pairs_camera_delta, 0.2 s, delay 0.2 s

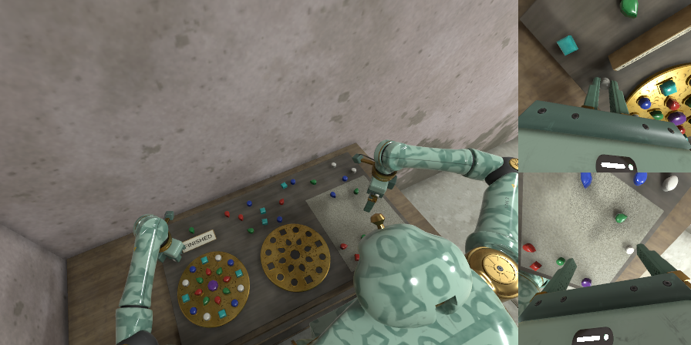R 381 74 954, 6 59 80, 43 -74 52, 110. L -281 279 935, 7 59 80, 93 25 -26, 18. Base. Camera 928, -6 -59 -80

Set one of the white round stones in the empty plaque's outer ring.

R: position x=-2 y=-20 z=+13 rotation rx=+0.0 ry=+1.3 rz=+1.7 grip=-77 | L: position x=+20 y=-16 z=-21 rotation rx=+0.1 ry=-0.1 rz=+0.0 grip=-18 | base forward=+0 left=+0 turn_left=+0.0
